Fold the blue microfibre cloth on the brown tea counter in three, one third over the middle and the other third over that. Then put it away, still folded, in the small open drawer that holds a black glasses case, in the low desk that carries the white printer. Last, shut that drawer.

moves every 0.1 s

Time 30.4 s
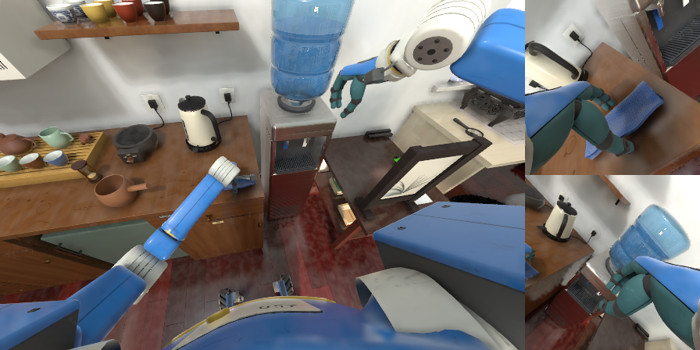C552 R551564357497600509470490595025t515527624i521566625m504567625e625535280 L470652360500600499520499402078t515500624i521407625m504407626e426618269 E488552

hold
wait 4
L498498499
hold
L499498499
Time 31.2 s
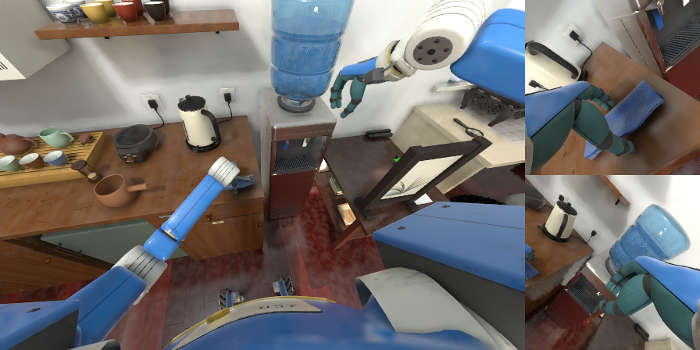C552 R551564357497600509470490595025t515527624i521566625m504567625e625535280 L469652360500600499520499402078t515500624i521407625m504407626e425618269 E488552

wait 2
Lt500487500i500511500m500512500
Lt500486500
Lt500487500i500511500m500512500
Lt500496500i500506500
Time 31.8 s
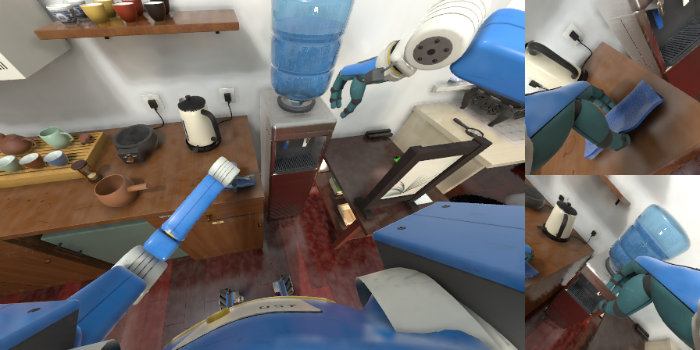C552 R551564357497600509470490595025t515527624i521566625m504567625e625535280 L469652360500600499520499402054t515488624i521418626m504419626e425618269 E488552

Lt500497500i500505500m500506500
Lt500497500i500505500
hold
Lt500497500i500503500m500502500
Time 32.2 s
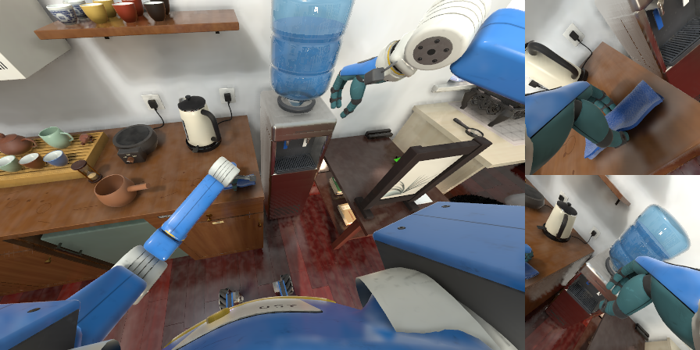C552 R551564357497600509470490595025t515527624i521566625m504567625e625535280 L469652360500600499520499402045t515484624i521424626m504424626e425618269 E488552

Lt501487498i500509498m500506498
Lt501480496i500514497m500508498
Lt501486497i500510498
Lt500495500i500504500m500504500
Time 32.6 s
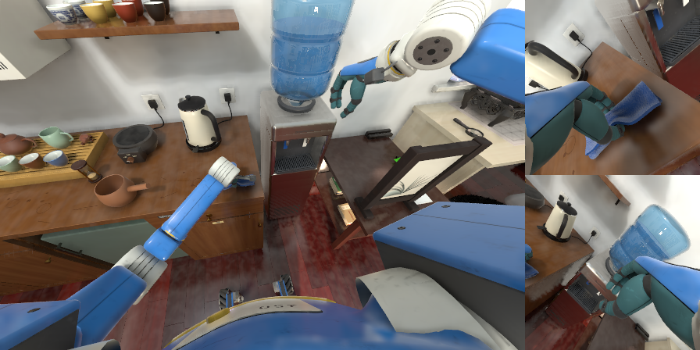C552 R551564357497600509470490595025t515527624i521566625m504567625e625535280 L470652360500600499520499402020t516468622i521436623m504431624e425618269 E488552

Lt499503502i500500501m500503501
Lt499504502i500499501
hold
Lm500502500
Lt500502500
L499491499
